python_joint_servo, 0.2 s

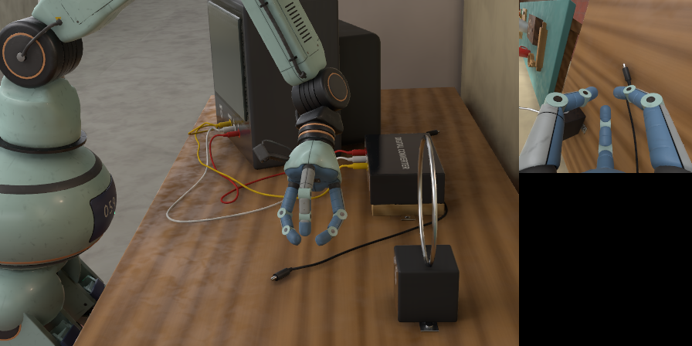R joints 8 41 103 113 -52 146, 441 -254 65, -10 -73 -67, 10 66 -74, 27, tips 0 -22 146, 19 11 147, -19 11 146. Torso joints 252. Base. Camera 480 -1315 569, -9 93 -35, 100 8 -6
arm.servo_j([0.139, 0.722, 1.798, 1.971, -0.907, 2.550])
arm.gripper.move(0.027)
arm.move_thumb(0.000, -0.022, 0.146)
arm.move_index(0.019, 0.011, 0.147)
arm.move_middle(-0.019, 0.011, 0.146)
torso.move(0.252)
base.move(0.000, 0.000, 0.000)

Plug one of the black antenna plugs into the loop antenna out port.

arm.servo_j([0.115, 0.799, 1.675, 2.082, -1.053, 2.568])
arm.gripper.move(0.028)
arm.move_middle(-0.019, 0.011, 0.147)
